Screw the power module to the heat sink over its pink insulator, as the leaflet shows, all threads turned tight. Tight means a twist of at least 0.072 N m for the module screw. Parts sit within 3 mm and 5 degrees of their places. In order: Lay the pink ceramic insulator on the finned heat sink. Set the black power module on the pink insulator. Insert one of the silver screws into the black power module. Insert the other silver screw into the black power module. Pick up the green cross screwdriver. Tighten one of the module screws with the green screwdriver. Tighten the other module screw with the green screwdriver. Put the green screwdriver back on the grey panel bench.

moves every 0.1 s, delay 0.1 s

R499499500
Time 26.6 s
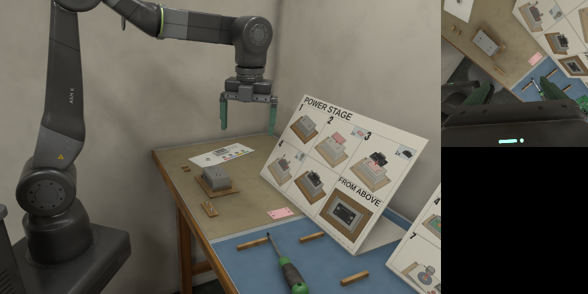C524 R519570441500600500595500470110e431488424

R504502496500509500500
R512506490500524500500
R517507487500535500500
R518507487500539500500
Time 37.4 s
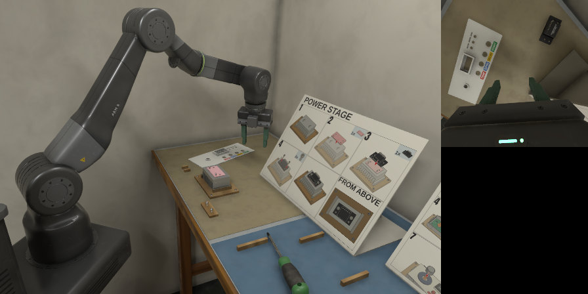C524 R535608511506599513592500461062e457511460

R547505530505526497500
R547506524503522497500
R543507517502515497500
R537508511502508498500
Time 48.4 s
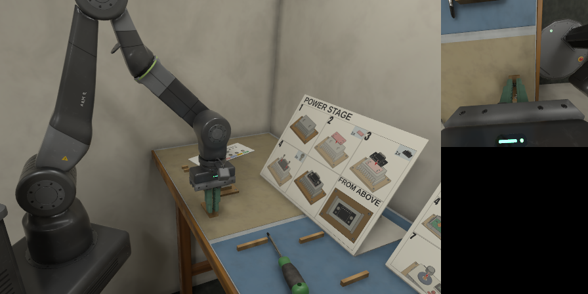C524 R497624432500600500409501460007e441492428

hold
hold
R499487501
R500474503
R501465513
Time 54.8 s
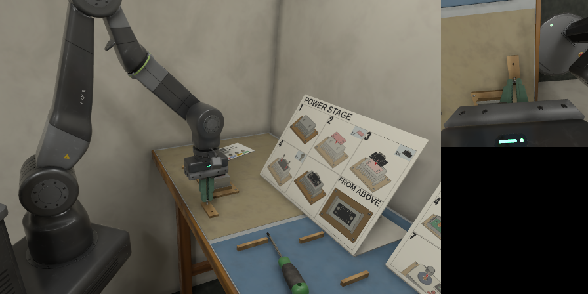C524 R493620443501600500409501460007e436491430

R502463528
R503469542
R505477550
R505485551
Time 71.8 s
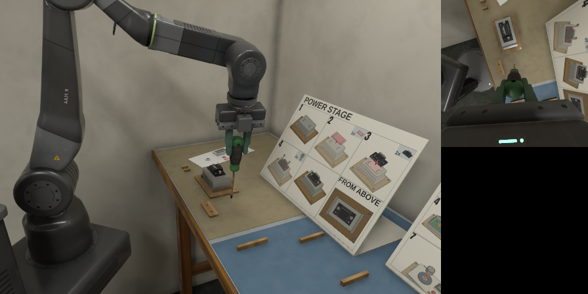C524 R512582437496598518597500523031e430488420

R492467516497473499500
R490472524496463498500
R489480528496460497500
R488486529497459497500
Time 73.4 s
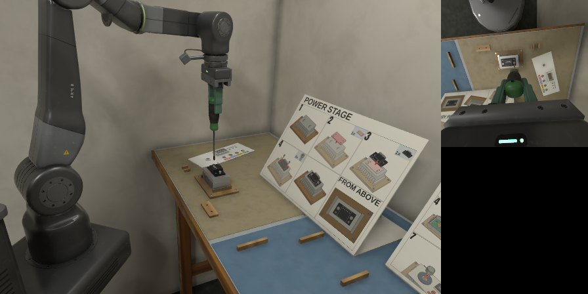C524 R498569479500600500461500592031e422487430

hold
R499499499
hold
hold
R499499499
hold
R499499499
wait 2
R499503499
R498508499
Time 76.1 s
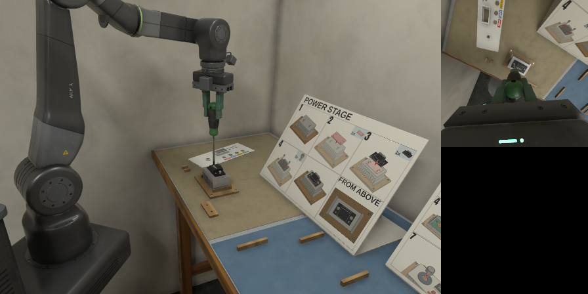C524 R497573477501600500578500437031e421487430

R498501501500558500500
R499501501500559500500
R499501501500559500500
R500501501500558500500
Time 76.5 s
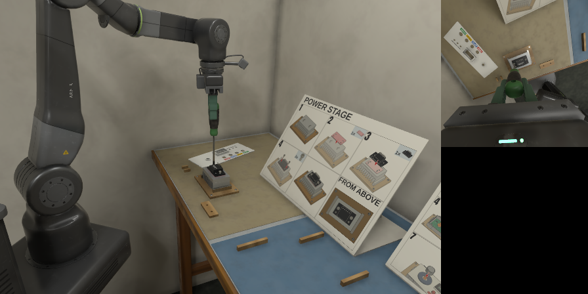C524 R496573478500600500502500400031e421487430

R500501501500558500500
R500501501500559500500
R500501501500559500500
R501501501500558500500
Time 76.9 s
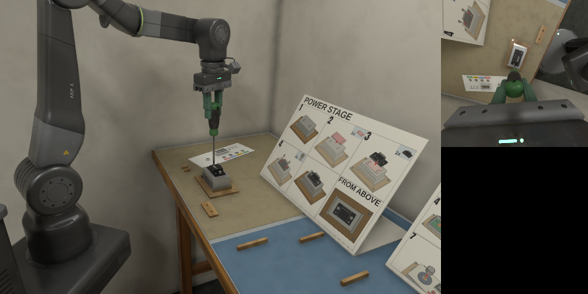C524 R497573479500600500424501435031e422487430

R501501500500558500500
R501501500500558500500
R501501500500559500500
R501501499500555500500
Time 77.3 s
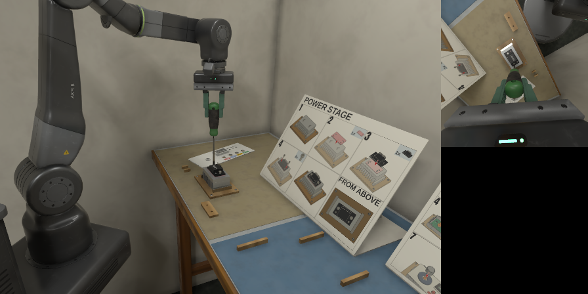C524 R497573479500600500401500516031e422487431

R500497499500534500500
R499493500500508500500
R498493500500479500500
R498497500500456499500
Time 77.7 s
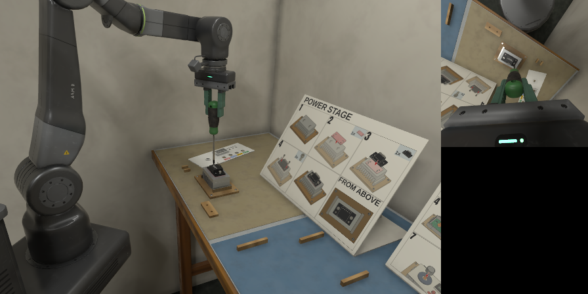C524 R498571479500600500412500548031e423487431

R498499500500445499500
R497499500500444500500
R497499499499444500500
R497499499499443500500
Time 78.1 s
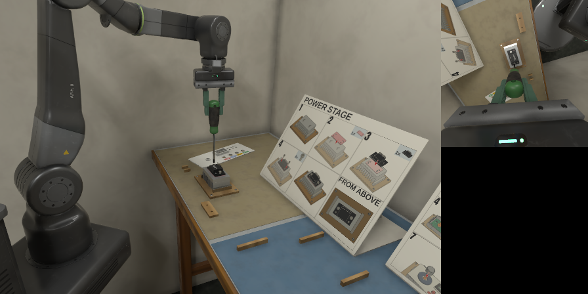C524 R497571479500600500405500470031e422487430

R498499499500443500500
R498500499500444500500
R498500498500444500500
R498499498500443500500
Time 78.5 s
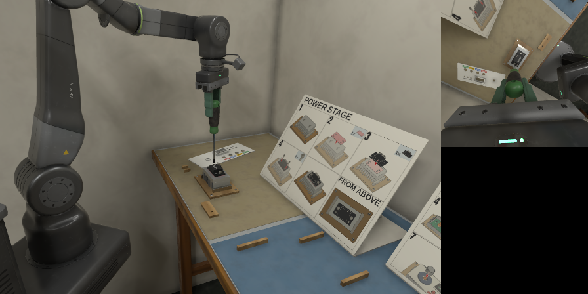C524 R496571478501600500460500408031e421487430

R499499498500443500500
R499499498499444500500
R500499498499444500500
R500499498500443500500
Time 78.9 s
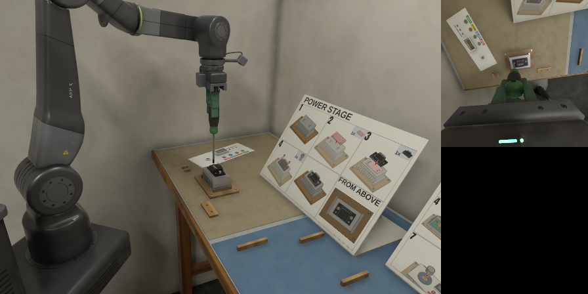C524 R496571478500600500543500410031e421487430

R501499498500443500500
R501499498500444500500
R501499499500444500500
R501499499500443500500
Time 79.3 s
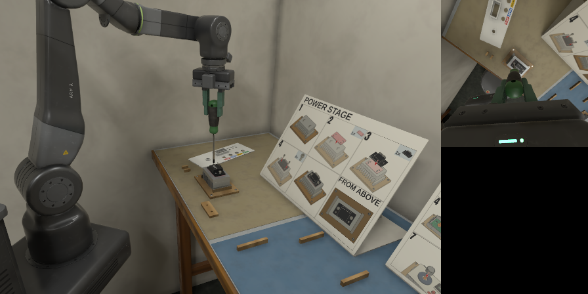C524 R497571477500600500596500473031e421487430

R500499500500443499500
R500500500500444499500
R500500500500444500500
R501500500500447500500
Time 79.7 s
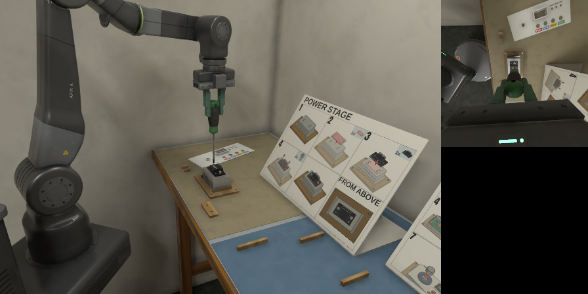C524 R497571477500600500583500555031e422487430

R500503501500467500500
R499507500500492500500
R499506499500522500500
R498502498500545500500
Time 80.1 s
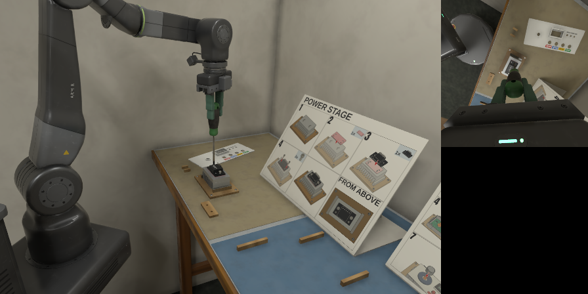C524 R498573477500600500560500580031e422487430

R498501499500555500500
R497501499500557500500
R497501500500557500500
R497501500500558500500
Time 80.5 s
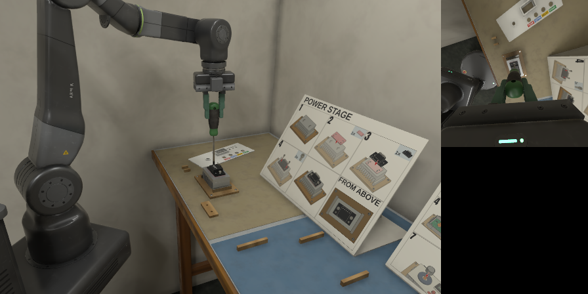C524 R497573477501600500599499512031e422487430

R498501500500558500500
R498501500500557500500
R498501501500557500500
R498501501500558500500
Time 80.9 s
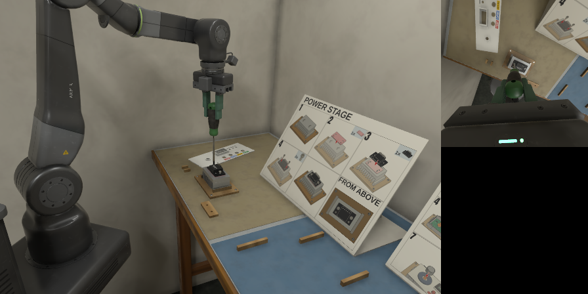C524 R496573477501600500574500433031e421487430

R499501501500558500500
R499501501500558500500
R499501501500558500500
R500501501500557500500
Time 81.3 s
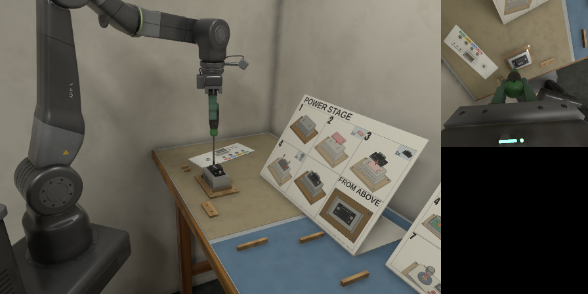C524 R496573478500600500497500400031e422487430

R500501501500557500500
R500501501500558500500
R500501501500558500500
R501501501500557500500
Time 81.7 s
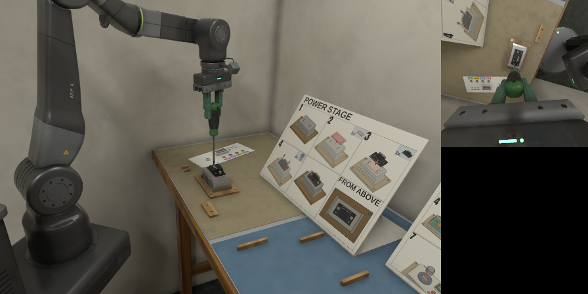C524 R497573479500600501423501437031e422487430

R501501500500557500500
R501501500500558500500
R501501499500558500500
R501501499500554500500
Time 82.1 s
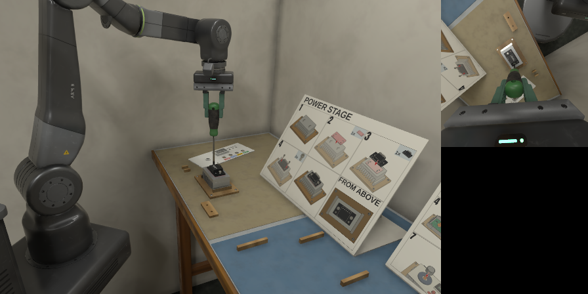C524 R497573479500600500401500517031e422487431

R500501499500534500500
hold
hold
hold
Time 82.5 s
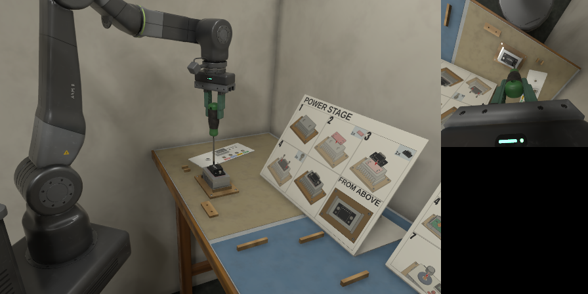C524 R498573479500600500416500554031e423487431

R499498500
R499495500500497500500
R499495500500477500500
R498497500500455500500
R497499500500446500500
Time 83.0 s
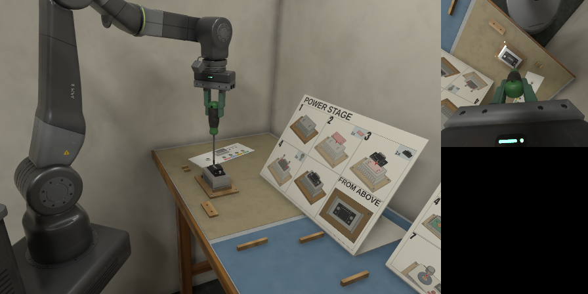C524 R498572479500600500405500532031e423487431

R497499500500444500500
R497499500500443500500
R497499499500443500500
R497499498500444500500
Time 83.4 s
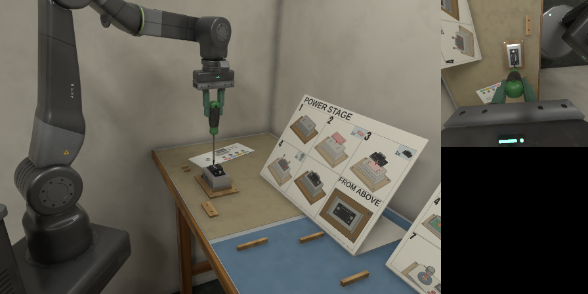C524 R497572479500600500413500450031e422487431

R498499498500444500500
R498499498500443500500
R498500498500443500500
R499500498500444499500
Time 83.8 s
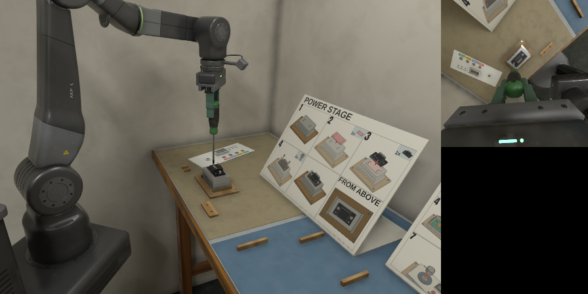C524 R496572478500600500481500402031e422487430

R500499498500444499500
R500498498500443500500
R500499498499443500500
R500499498499444500500
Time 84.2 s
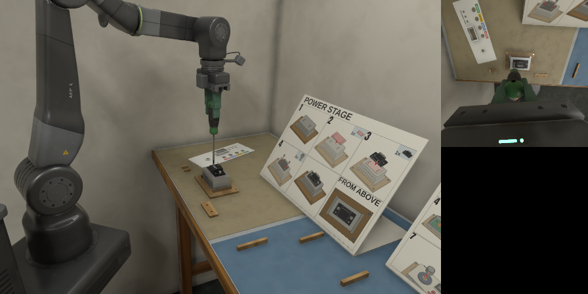C524 R496572477500600500562500421031e421487430

R500499498500444500500
R501499499500443500500
R501500499500443500500
R501500500500444500500
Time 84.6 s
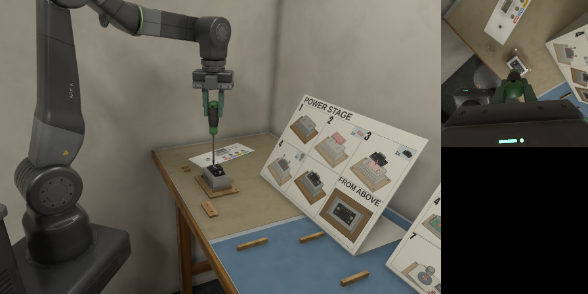C524 R497572477500600500600500495031e422487430

R501499500500444500500
R501499501500443500500
R501500501500447500500
R500503500500467499500
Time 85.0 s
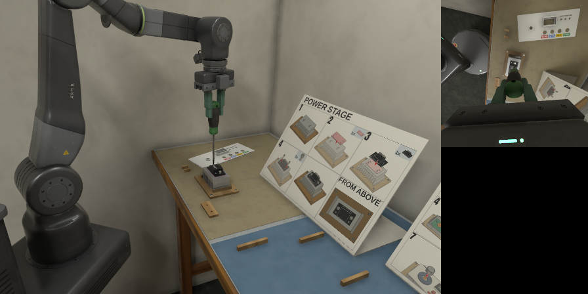C524 R498572477500600500570500572031e422487430

R499505499501492499500
R498504499501522500500
R498502499500545500500
R498502499500555500500
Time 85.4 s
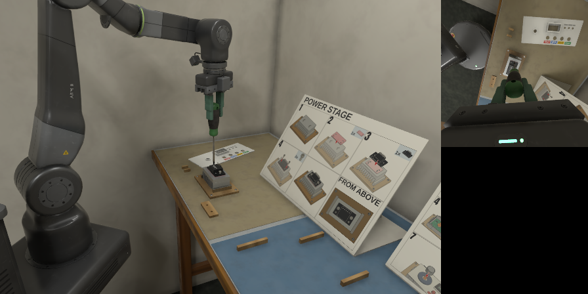C524 R498573477501600501573499568031e422487430

R498502499500558500500
R498502500500558500500
R497502500500558500500
R497502500500558500500
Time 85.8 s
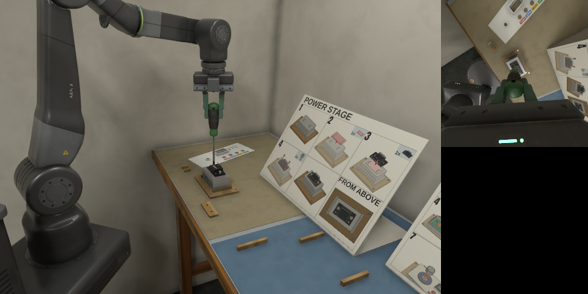C524 R497573477500600500600500490031e422487430

R498502501500557500500
R498502501500557500500
R498502501500558500500
R499502501500558500500
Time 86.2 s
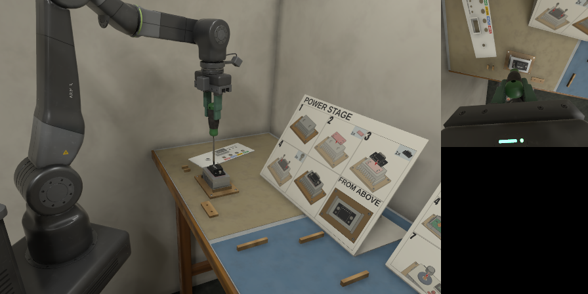C524 R496573477501600500558500419031e421487430

R499502502500558500500
R499502502500558500500
R500502501500557500500
R500502501500557500500
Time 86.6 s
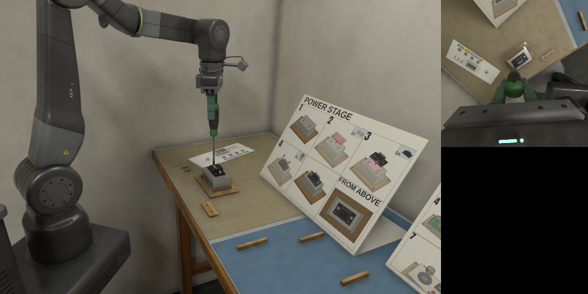C524 R496573478500600500476500403031e422487430

R500502501500558500500
R501502501500558500500
R501502501500557500500
R501502500500557500500
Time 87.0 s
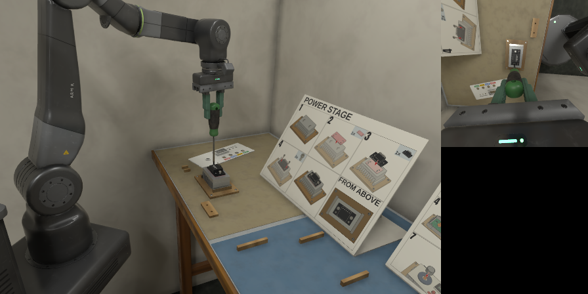C524 R497573479500600500411500454031e422487431

R501502500500558500500
R501502499500558500500
R501501499500554500500
R500498499500534500500
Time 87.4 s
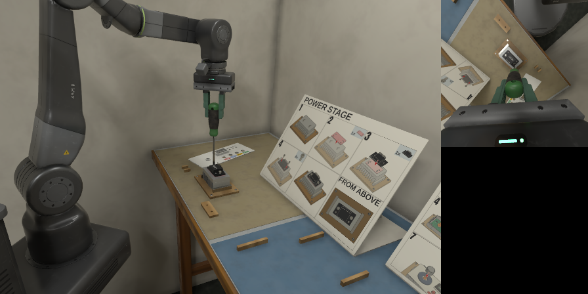C524 R498573479500600501407500537031e423487431

R499495500499509500500
R498494500499479500500
R498497500500455500500
R498499500500445500500
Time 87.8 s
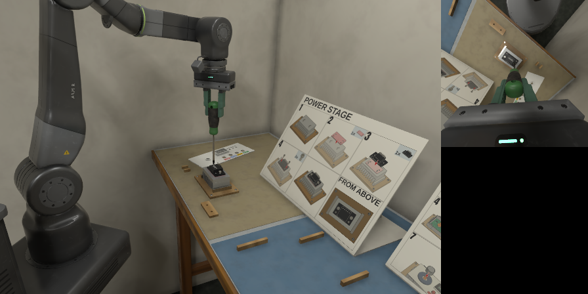C524 R498572479500600500405500532031e423487431

R497500500500444500500
R497499500500444500500
R497499499500444500500
R497499498500443500500
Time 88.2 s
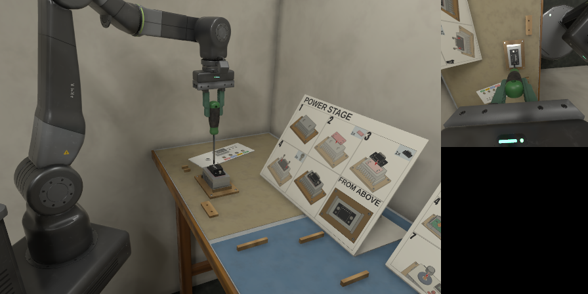C524 R497572479500600500413500450031e422487431

R497499498500443500500
R498499498500444500500
R499500498500444500500
R499500498500443500500
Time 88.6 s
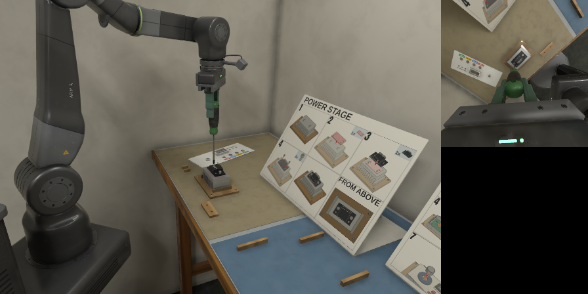C524 R496572478500600500480500402031e421487430

R499499498499443500500
R500499498499444500500
R500499498500444500500
R500499498500443500500
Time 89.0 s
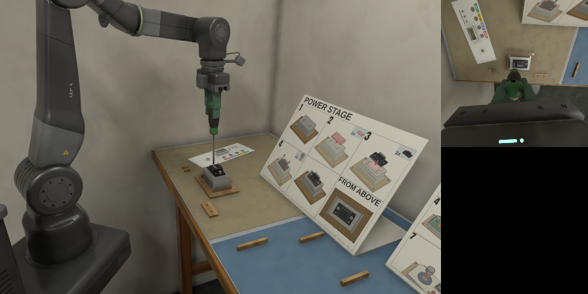C524 R496572477500600500561500421031e421487430

R501499498500443500500
R501499499500443500500
R501499499500444500500
R501499500500444499500
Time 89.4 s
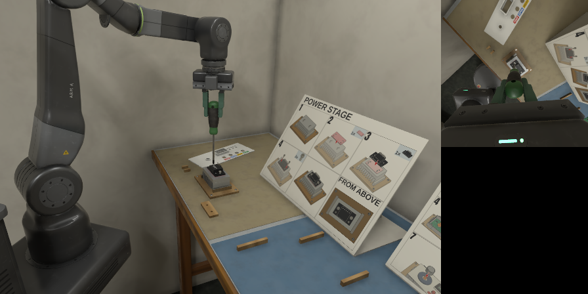C524 R497572477500600500600500495031e422487430

R501500500500443499500
R501500500500443500500
R501499500500447500500
R500499501500467500500
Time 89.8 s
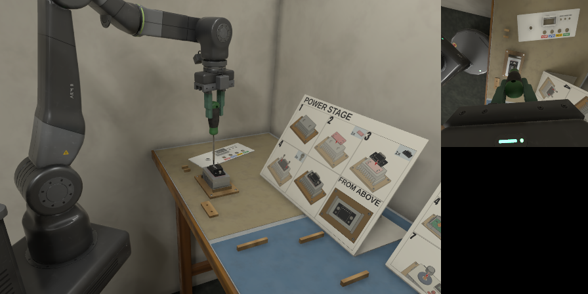C524 R498572477500600500570500572031e422487430

hold
hold
R499499499500500500500
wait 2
R499503500
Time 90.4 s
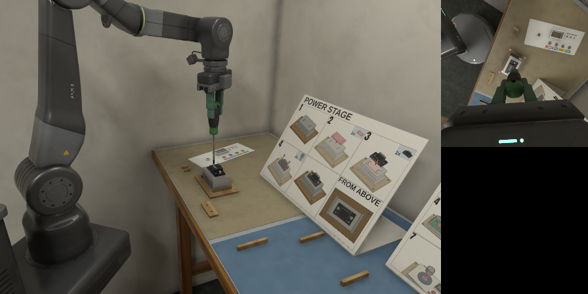C524 R498572477500600500555500584031e422487430

R499506499500504500500
R499504499500523500500
R498502498500545500500
R497502498500555500500
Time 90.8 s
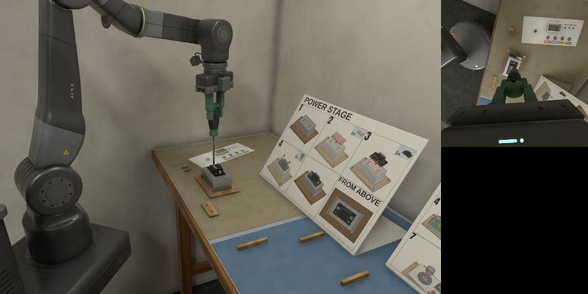C524 R498573477500600500573500568031e423487430

R497502499500557500500
R497502500499557500500
R497502500499557500500
R497502500500557500500
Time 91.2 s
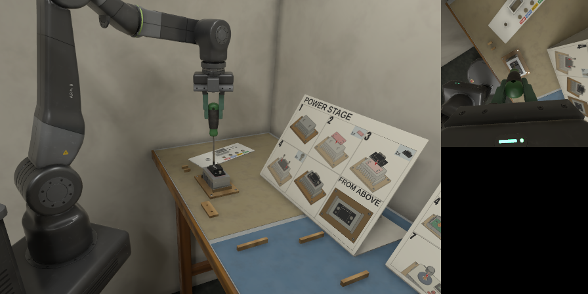C524 R497573477501600500600499490031e422487430

R498502500500557500500
R498502501500558501500
R498502501500558501500
R498502501500557500500
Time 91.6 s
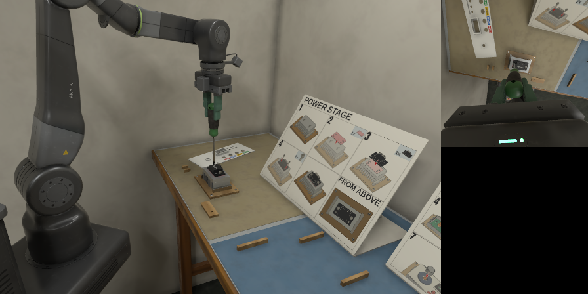C524 R496573477500600501558500418031e421487430

R498502502500557500500
R499502502500557500500
R500502502500557501500
R500502502500557501500
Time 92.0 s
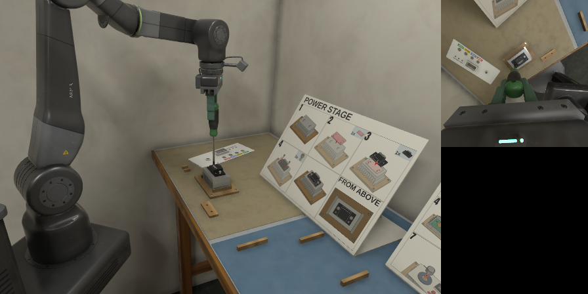C524 R496573478501600500476501403031e421487430

R500502501500558500500
R500502501500558500500
R501502501500557500500
R502502501500557501500
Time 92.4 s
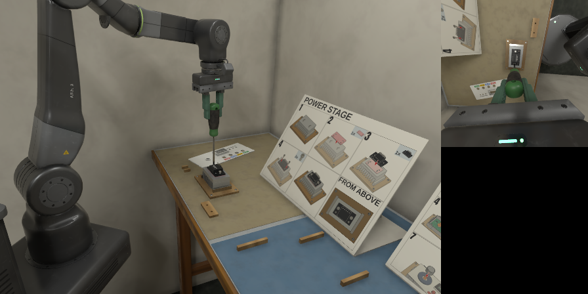C524 R497573479501600500411501455031e422487431

R502502500500557500500
R501502499500557500500
R501501499500553500500
R500498499500534500500
